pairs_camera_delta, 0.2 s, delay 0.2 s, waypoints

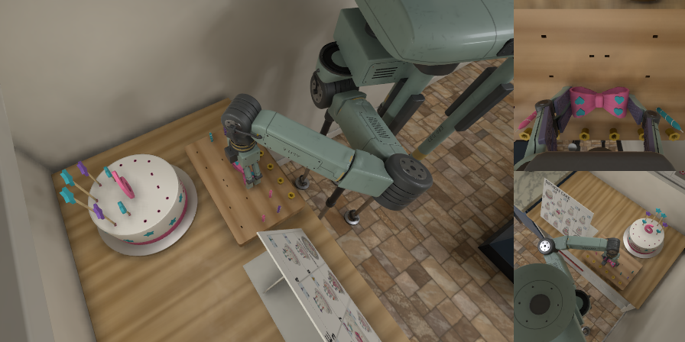R -36 -3 770, -1 47 88, -52 -76 40, 85. Base. Camera 1591, 1 -47 -88

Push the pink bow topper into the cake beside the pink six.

position x=+0 y=+0 z=+0 rotation rx=+0.2 ry=-0.1 rz=-0.4 grip=-9 | base forward=+0 left=+0 turn_left=+0.0
